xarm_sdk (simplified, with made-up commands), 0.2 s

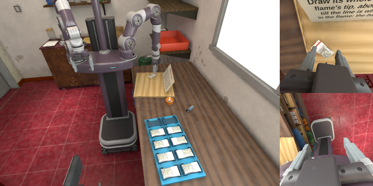R 261 -98 324, 0 0 -100, 0 -100 0, 94. L -66 426 81, 0 0 -100, 93 -38 0, 54. Base. Camera 1160 189 785, -79 5 -61, 10 99 -4
right.set_servo_cartesian([260.5, -97.6, 323.8, 179.9, 0.0, 0.0])
right.set_gripper_position(850)
left.set_servo_cartesian([-66.1, 425.6, 81.3, -179.9, 0.3, 67.9])
left.set_gripper_position(488)
base.move(0.0, 0.0, 0.0)

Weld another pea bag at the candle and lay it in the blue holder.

right.set_servo_cartesian([260.6, -97.6, 323.8, 179.9, 0.0, 0.0])
left.set_servo_cartesian([-69.1, 420.1, 79.1, -179.9, 0.4, 77.1])
base.move(-0.1, 0.1, 0.0)
